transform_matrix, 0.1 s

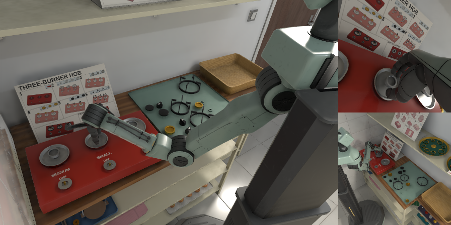R 386 551 111, 0 0 -100, 100 -1 0, 45, tips 19 24 149, 31 89 149, 8 89 150, -13 50 70. Base. Camera -385 467 909, 72 -23 -65, -22 -97 9
matrix: 0.005 1.000 0.002 0.386 1.000 -0.005 -0.005 0.551 -0.005 0.002 -1.000 0.111; gripper: 0.045; thumb: 0.019 0.024 0.149; index: 0.031 0.089 0.149; middle: 0.008 0.089 0.150; ring: -0.013 0.050 0.070
base: 0.000 0.000 0.000

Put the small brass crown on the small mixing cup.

matrix: -0.021 1.000 0.002 0.391 1.000 0.021 -0.005 0.530 -0.005 0.002 -1.000 0.126; gripper: 0.048; thumb: 0.020 0.023 0.149; index: 0.031 0.090 0.149; middle: 0.008 0.090 0.150; ring: -0.013 0.049 0.077
